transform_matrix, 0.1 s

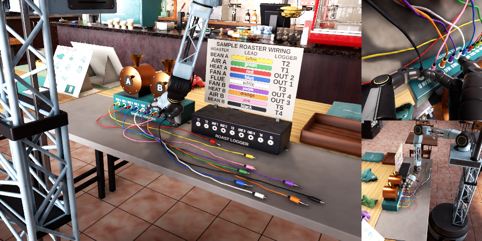R 632 97 54, 37 54 -75, -10 83 55, 3, tips 0 -15 159, 30 96 175, 0 11 161, -30 106 172. Base. Camera -430 -819 586, 73 57 -36, 62 -78 3
matrix: -0.923 -0.101 0.372 0.632 0.128 0.829 0.544 0.097 -0.363 0.550 -0.752 0.054; gripper: 0.003; thumb: 0.000 -0.015 0.159; index: 0.030 0.096 0.175; middle: 0.000 0.011 0.161; ring: -0.030 0.106 0.172
base: 0.000 0.000 0.000

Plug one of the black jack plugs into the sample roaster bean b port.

matrix: -0.922 -0.102 0.374 0.633 0.129 0.829 0.544 0.096 -0.365 0.550 -0.751 0.054; gripper: 0.000; thumb: 0.000 0.000 0.149; index: 0.030 0.096 0.176; middle: 0.000 -0.013 0.145
